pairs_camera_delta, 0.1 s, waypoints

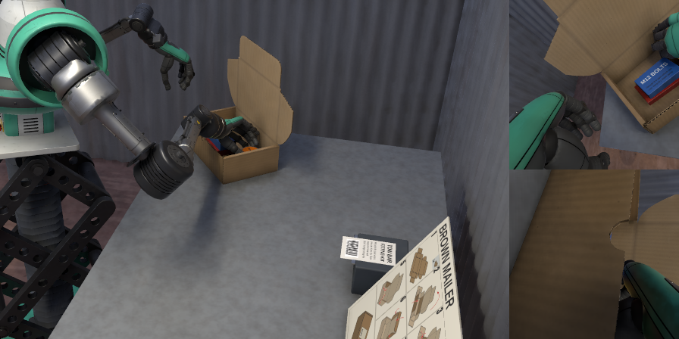R -18 -48 1807, 69 63 36, 3 -53 85, 48, tips 15 13 125, 21 76 126, 4 76 125, -13 68 121, -28 89 109. L -225 -241 1877, -13 86 50, -91 10 -40, 30, tips 15 -25 124, 21 -69 125, 4 -69 125, -12 -70 121, -28 -72 109. Base. Camera 1727, 4 -85 -53

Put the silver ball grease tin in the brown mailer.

R: position x=+0 y=+2 z=+0 rotation rx=-0.2 ry=-0.3 rz=+0.5 grip=+6 thumb thumb_x=+0 thumb_y=-4 thumb_z=+0 index index_x=+0 index_y=+6 index_z=+0 middle middle_x=+0 middle_y=+5 middle_z=+0 ring ring_x=+0 ring_y=+6 ring_z=+0 little little_x=+0 little_y=+4 little_z=-2 | L: position x=+0 y=+0 z=+0 rotation rx=+0.2 ry=+0.3 rz=+0.1 thumb thumb_x=+0 thumb_y=+0 thumb_z=+0 index index_x=+0 index_y=+0 index_z=+0 middle middle_x=+0 middle_y=+0 middle_z=+0 ring ring_x=+0 ring_y=+0 ring_z=+0 little little_x=+0 little_y=+0 little_z=+0 | base forward=+0 left=+0 turn_left=-0.1
